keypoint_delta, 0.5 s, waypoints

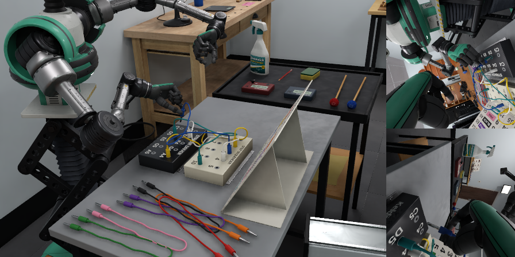R -87 626 1363, 72 57 -40, 48 1 88, 2, tips 16 35 124, 16 59 125, 6 45 63, -10 43 56, -22 42 50. L 25 476 1452, 24 43 -87, 96 1 27, 8, tips 15 -30 124, 15 -63 125, 6 -43 74, -10 -40 66, -22 -39 59. Base. Camera 1550, -3 46 89, 100 7 0

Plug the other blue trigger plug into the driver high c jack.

R499519500504498505499498497t501513495i502487495m500500500r500500500l500500500 L501501500503500500494500497t499501500i500500501m500500500r500500499l501499499 B500500500
